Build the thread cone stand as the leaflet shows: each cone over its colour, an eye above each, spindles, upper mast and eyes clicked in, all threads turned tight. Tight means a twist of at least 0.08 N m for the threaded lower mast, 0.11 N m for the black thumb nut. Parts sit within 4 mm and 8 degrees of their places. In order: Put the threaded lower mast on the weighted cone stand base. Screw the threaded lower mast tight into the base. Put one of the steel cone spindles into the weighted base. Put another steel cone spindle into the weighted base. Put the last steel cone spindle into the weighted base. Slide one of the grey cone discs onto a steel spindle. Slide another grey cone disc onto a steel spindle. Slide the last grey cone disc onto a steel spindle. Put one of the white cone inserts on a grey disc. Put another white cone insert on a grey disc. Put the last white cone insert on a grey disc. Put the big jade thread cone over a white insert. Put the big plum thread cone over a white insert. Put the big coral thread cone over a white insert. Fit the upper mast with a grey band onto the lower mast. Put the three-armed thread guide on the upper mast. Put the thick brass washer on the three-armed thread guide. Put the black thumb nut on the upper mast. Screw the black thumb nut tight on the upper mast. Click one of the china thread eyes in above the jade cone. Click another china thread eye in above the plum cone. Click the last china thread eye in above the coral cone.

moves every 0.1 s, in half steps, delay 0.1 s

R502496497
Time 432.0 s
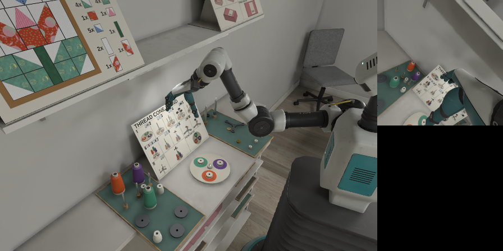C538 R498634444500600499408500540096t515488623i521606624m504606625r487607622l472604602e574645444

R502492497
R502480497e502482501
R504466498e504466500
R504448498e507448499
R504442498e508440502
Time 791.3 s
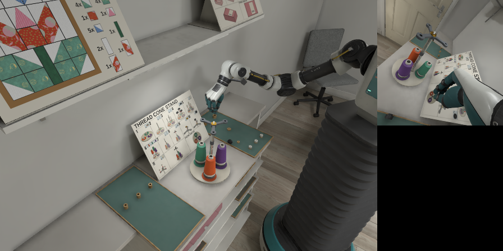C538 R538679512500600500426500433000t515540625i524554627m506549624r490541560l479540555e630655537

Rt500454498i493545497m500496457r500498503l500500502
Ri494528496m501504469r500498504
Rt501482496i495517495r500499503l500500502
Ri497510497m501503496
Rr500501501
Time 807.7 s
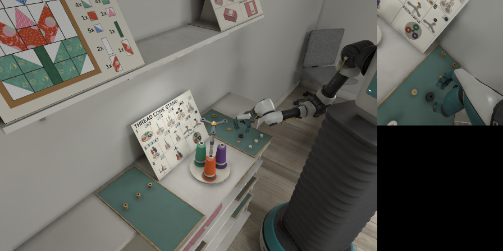C538 R581721528502600502421500562039t515520625i523574625m506574625r490540566l479539559e678677531

hold
hold
R499496497500500500500
hold
hold
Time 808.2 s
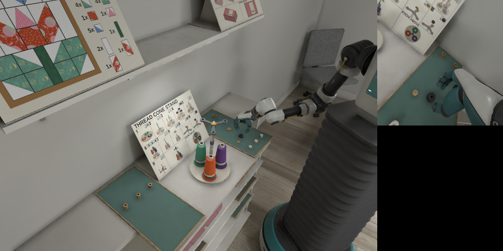C538 R581721528501600500421500562039t515520625i524574625m506574625r490540566l478539560e679677532

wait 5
R499498497
hold
hold
R499498497
hold
hold
R501514498
R501532498
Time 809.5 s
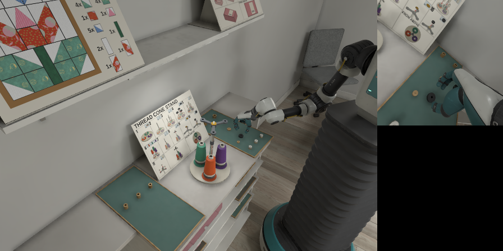C538 R581721528501600500421500562039t515520625i524574625m506574625r490540566l478539560e679677532

R501542498501500503500
R502540497
R501532498
R501524498
R499512497
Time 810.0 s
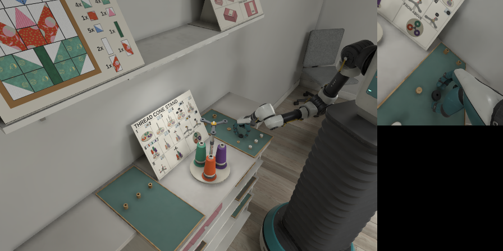C538 R581731528499600500421499562039t515520625i524574625m506574625r490540566l478539560e680678529

hold
hold
Rt500506500i500495500m500495500
hold
Ri500495500m500495500
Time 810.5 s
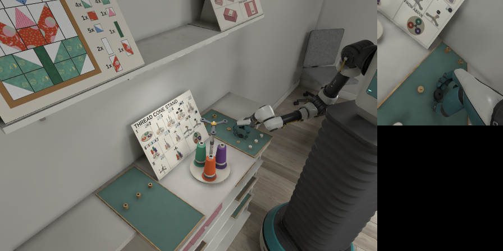C538 R581732528499600500421499562032t515523625i524571625m506570625r490540566l478539560e680678528

Rt500506500i500495500m500495500
Ri500495500m500495500
R500498500t500506500i500495500m500495500
Rt500506500i500495500m500495500
Rt500501499i500495500m500500499
